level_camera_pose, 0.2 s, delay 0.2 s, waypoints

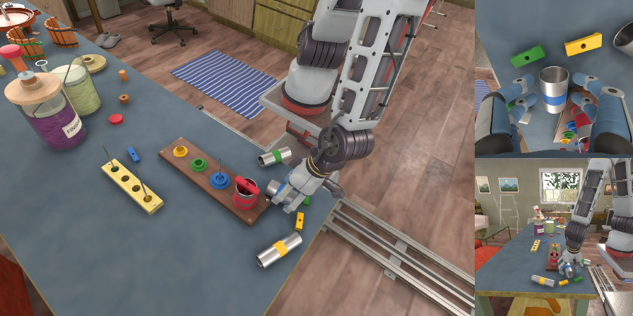R 174 586 372, -22 97 14, -53 0 -85, 59, tips 18 -38 146, 18 37 146, -18 37 146, -18 -37 146. Camera 623, 5 77 64, 100 -6 0
R544647343478597514447500415059t500500500i500500500m500500500r500500500

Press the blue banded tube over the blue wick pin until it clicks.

R544648343479597513447500416059t500501500i500499500m500499500r500501500
